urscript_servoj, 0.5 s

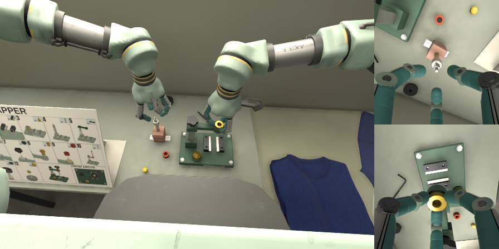R joints 97 26 -108 115 -117 88 103, 427 -85 174, 1 0 -100, -76 65 -1, 25, tips 0 -21 146, 19 10 146, -17 10 146. L joints 107 29 -121 110 -105 75 -156, 458 137 178, 0 0 -100, -86 51 0, 38, tips 0 27 146, 23 -13 146, -23 -14 147. Torso joints 491. Base. Head 3 56. Camera 97 4 654, 55 3 -83, 5 -100 0
servoj([1.6934, 0.4559, -1.8821, 2.0059, -2.0405, 1.5330, 1.7959]) # right
rq_move(210) # right
set_thumb([0.000, -0.021, 0.146]) # right
set_index([0.019, 0.010, 0.146]) # right
set_middle([-0.017, 0.010, 0.146]) # right
servoj([1.8611, 0.5068, -2.1179, 1.9265, -1.8314, 1.3145, -2.7233]) # left
rq_move(187) # left
set_thumb([0.000, 0.027, 0.146]) # left
set_index([0.023, -0.013, 0.146]) # left
set_middle([-0.023, -0.014, 0.147]) # left
set_torso([0.491])
set_base([0.000, 0.000, 0.0000])
set_head([0.0508, 0.9783])

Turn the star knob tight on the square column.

servoj([1.6917, 0.4556, -1.8829, 2.0060, -2.0431, 1.5313, 1.7979]) # right
rq_move(178) # right
set_thumb([0.000, -0.029, 0.146]) # right
set_index([0.026, 0.015, 0.146]) # right
set_middle([-0.027, 0.015, 0.147]) # right
servoj([1.8616, 0.5071, -2.1178, 1.9278, -1.8318, 1.3146, -2.7224]) # left
rq_move(186) # left
set_thumb([0.000, 0.027, 0.147]) # left
set_index([0.023, -0.014, 0.147]) # left
set_middle([-0.024, -0.014, 0.147]) # left
